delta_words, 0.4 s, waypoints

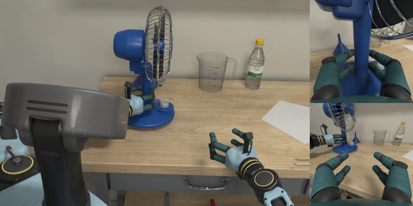R 210 586 831, -30 5 95, 95 0 30, 56, tips 19 -36 131, 19 36 131, -19 36 131, -19 -36 131. L -23 584 1105, 48 4 88, 88 0 -48, 26, tips 18 22 130, 19 -21 130, -19 -22 130, -19 22 130. Camera 681, 1 49 87, 100 -2 0

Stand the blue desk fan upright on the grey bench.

R up 2 near 3 tipright 1 close 1t500501500i500500500m500500500r500500500 L up 19 near 3 tipaway 1 close 15t500475489i500538478m500539478r500461478
